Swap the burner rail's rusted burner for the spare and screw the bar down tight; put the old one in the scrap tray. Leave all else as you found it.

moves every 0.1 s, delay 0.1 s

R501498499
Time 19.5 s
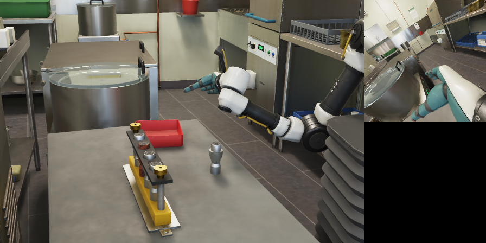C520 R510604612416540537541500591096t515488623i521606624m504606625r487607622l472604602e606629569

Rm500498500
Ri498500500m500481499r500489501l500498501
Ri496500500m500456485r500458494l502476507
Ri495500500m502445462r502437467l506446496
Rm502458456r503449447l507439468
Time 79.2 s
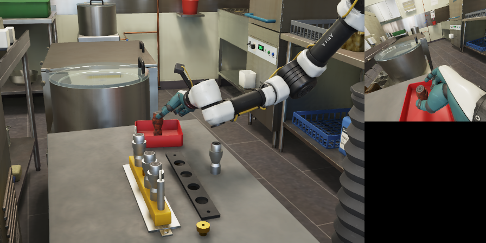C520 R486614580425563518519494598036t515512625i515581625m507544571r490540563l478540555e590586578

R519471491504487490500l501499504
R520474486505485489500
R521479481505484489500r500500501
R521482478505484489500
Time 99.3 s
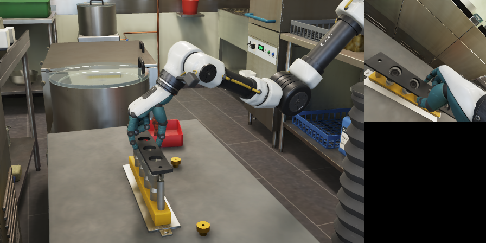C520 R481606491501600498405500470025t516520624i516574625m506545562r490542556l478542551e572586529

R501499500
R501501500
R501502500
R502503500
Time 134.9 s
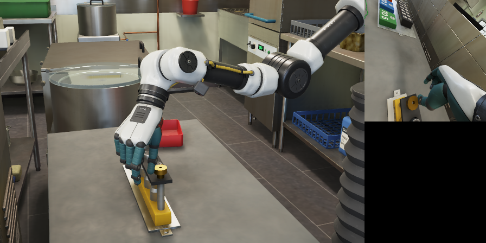C520 R484606452499600501462500408019t514525624i515574625m506543574r490540566l479539559e564569506

R525500510500490500500t500493501
R520498506500494500500t503495501
R512497507500495500500t504498500
R504497506500485499500t503500500
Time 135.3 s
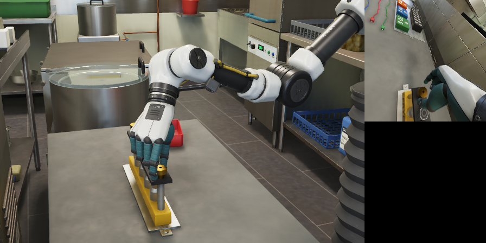C520 R492606456499600500472500404027t514517625i515574625m506543574r490540566l479539559e567575511

R501499503500473499500t501502500
R500498501500467500500
R501498500500466500500
R502497499500476500500
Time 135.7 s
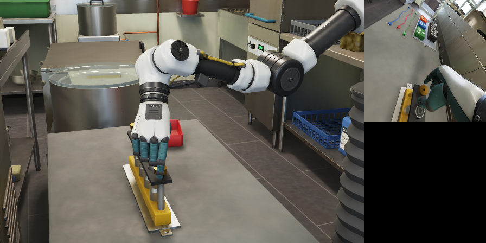C520 R491607457500600501513501401025t515519625i515574625m506543574r490540566l479539559e559563509

hold
hold
hold
hold
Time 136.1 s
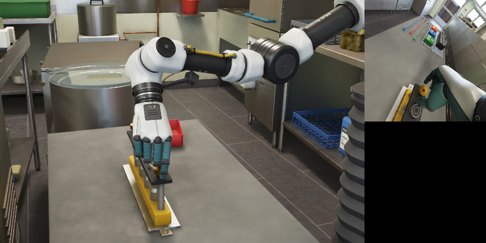C520 R492606457500600500522500402025t515519625i515574625m506543574r490540566l479539559e557559507

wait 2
R501498500t500505500i500495500
R501498501499503500500
R501499502499504500500t500505500
Rt500505500i500495500
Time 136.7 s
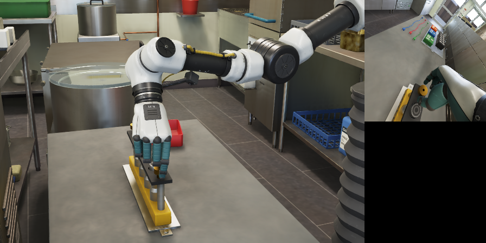C520 R491606457500600500520500402019t515523625i515570625m506543574r490540566l479539559e558560508

Rt500505500i500495500
Rt500505500i500495500
Rt500505500i500499500
Rt501510497i501490497m500500499
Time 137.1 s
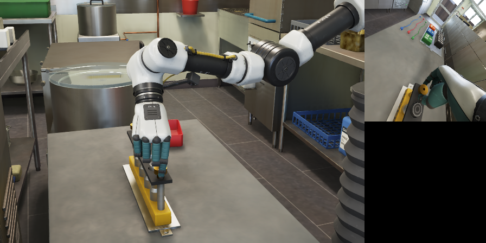C520 R491607457500600500518500402013t515527625i515567626m506543574r490540566l479539559e558560509

Rt502523492i503478492m500500497r500500497l500500498
Rt504534485i506467485l501500497
Rm500500497r500500497
Rt503533485i506467485m500500497r500500497l501501498
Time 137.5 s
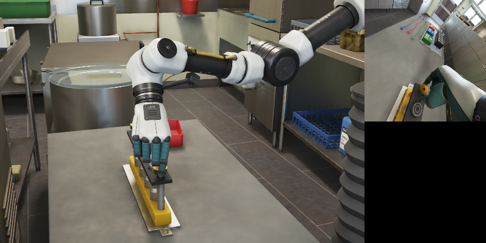C520 R491607458500600500519500402010t515530624i515565625m507544571r490540563l479539557e558560509

R502497499500505501500m500500497r500500497l500500498
R502497499500517500500m500500497r500500497l500500498
R502498499500527500500m500500497r500500497l500500498
R502498500500531500500
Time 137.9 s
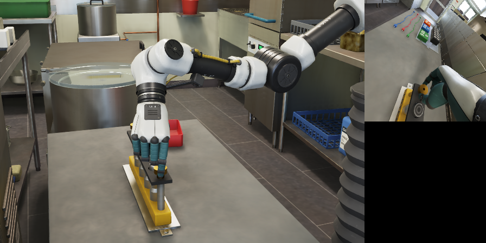C520 R491607457500600500498500400010t514529624i517564625m507544568r491540559l479540554e562568511

R502497500500532500500t505534485m500500497r500501498l500501498
R501498500500532500500
R501498500501532500500t507534485m500500497r499501498l500501498
R501497499501532500500
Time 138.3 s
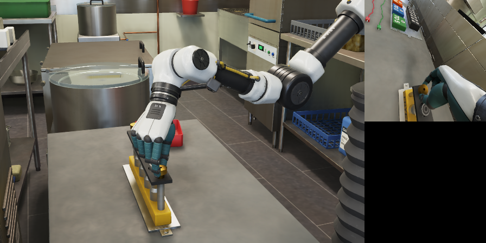C520 R491607458500600500455500411010t513529624i517564625m507544564r490541557l479541552e570578512

R501498499500532501500
R502498500500532501500m500501499r500502499l500501499
R502497500501532500500
R501498499501532500500
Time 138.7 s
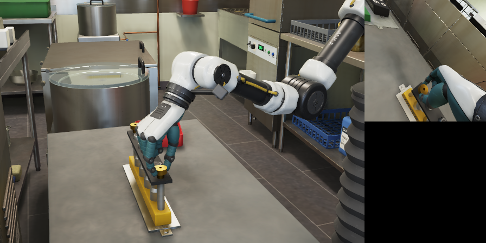C520 R491607458500600500420500439010t513529624i517564625m507544563r490542556l478542551e578582507

R501498499500532500500
R502497500500532500500t509534485i504469485
R501498500501533500500
R501498500501532500500
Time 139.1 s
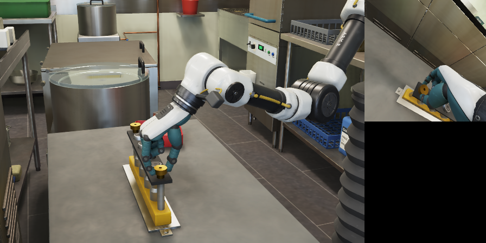C520 R491607457500600500402500480010t510529624i517564625m507545563r490543556l478542551e582581500

R502497500501532500500t513534485
R502497501500533500500
R502497501500533500500
R502497501500533500500t516534485
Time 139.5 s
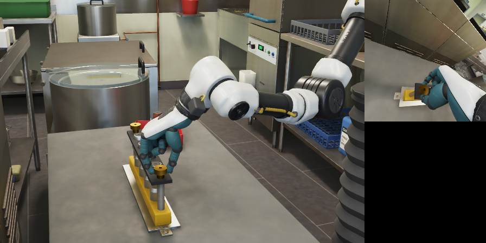C520 R491607457500600500403500525010t508530623i518564625m507545563r490543556l478542551e582576493

R502497501501530500500
R502497499500522500500t518535485i503470486
R501497496500514500500
R500497496499511500500
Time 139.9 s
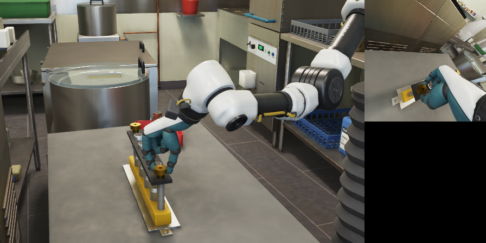C520 R492607459500600501416499554008t509531623i518563624m507545563r490543556l478542551e579570489

R500497496499511500500t519534485
R500497496499511500500
R500497496499509500500
R500497496499506500500t522534484
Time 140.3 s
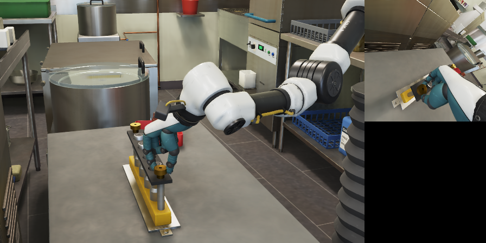C520 R492607459500600501424499565007t507532623i518563625m507545563r490543556l478542551e577566487

R501498499500500500500
hold
hold
R497497494t508528487i504474487
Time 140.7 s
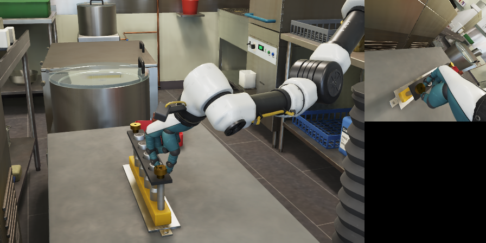C520 R493607460500600502425499566001t512536622i517558623m507545563r490543556l478542551e577567488

hold
Rt507524489i504476488
Rt506510497i502489496
R499498492t502488505i500503501
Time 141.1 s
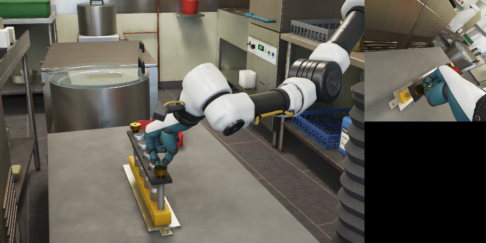C520 R491607461500600502425498566000t511552616i517555622m507545563r490543556l478542551e577566488

Rt501482506i500506501
Rt502481506i500507501
Rt506467507i500515501m500499503r500499502l500499502
R504500493t509460508i499514502m500499506r500499504l500499503
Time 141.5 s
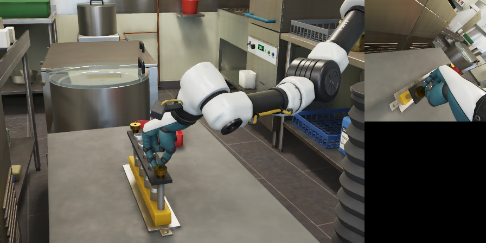C520 R491606460499600502425498566000t506547617i517564624m507544563r490542556l478542551e576566487

R504497493t513456507i499511501r500497505l501498506
R504493493t517458505i499505501m500500506r500499506l501499503
R502484499497498501500t509482500i499503500m500500506
R502476503492495504500t500506500r500500504l501499503
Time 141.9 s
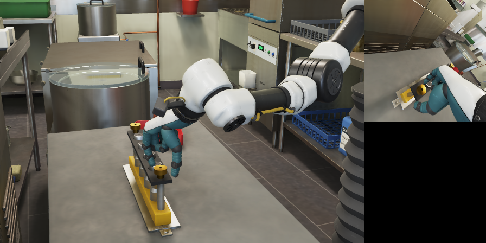C520 R492603457499600500424499565044t521501624i515575625m507543571r490540563l479540555e577566487

R506475507488492506500t495515501r500500502l500499504
R509475508486491507500t495514501r500500502l500499503
R512476508486490507500m500500501l500500502
R514477508486490507500t499503500r500500501
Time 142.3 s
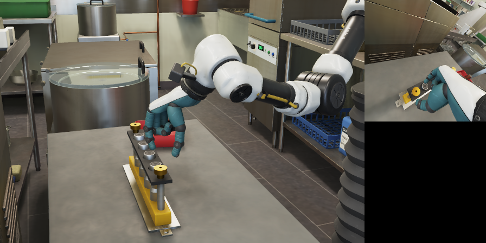C520 R494593460492598481416504555029t515516625i515576625m507543574r490540565l479539559e583577493

R516479510486490507500
R517481512486491507500
R519483513485491507500
R520485513485491507500
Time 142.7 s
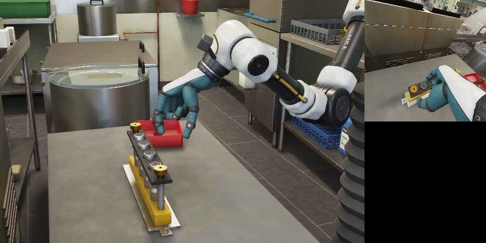C520 R500586464486591460409505542028t515517625i515576625m507543574r490540566l479539560e590587501

R521488514486491507500
R521489514486490507500
R521490514486491507500
R520492514487491507500
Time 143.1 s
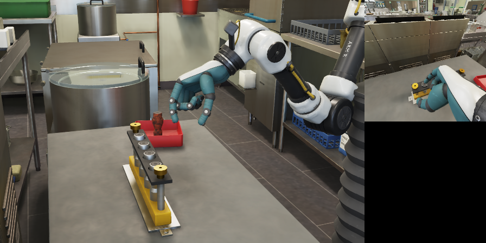C520 R508581469484579441404503529028t515517625i515576625m507543574r490540566l479539560e596595514

R518494511489493506500
R514495508492494504500
R509497504495497502500
hold
